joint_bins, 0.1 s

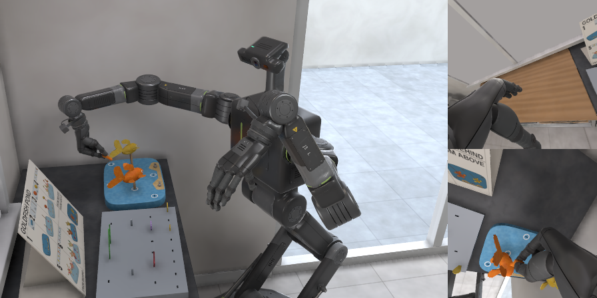R joints 101 58 -104 57 104 -106 42, 428 -458 197, -67 49 -56, 35 -45 -82, 0, tips 15 37 124, 17 50 125, 7 45 62, -10 43 56, -22 42 51. L joints 99 55 -38 90 71 -115 23, 455 379 482, 0 0 -100, -100 0 0, 96, tips 15 12 123, 21 -106 124, 4 -106 125, -13 -107 122, -28 -104 102. Torso joints 302. Base. Camera 1043 1140 1089, -53 -72 -46, -81 58 3

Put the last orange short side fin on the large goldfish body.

117 123 129 113 130 129 120 1 128 128 128 128 128 128 128 128 128 128 128 128 128 128 128 128 128 128 128 128 128 128 255 128 128 128 128 128 128 128 128 128 128 128 128 128 128 128 128 128 128 128
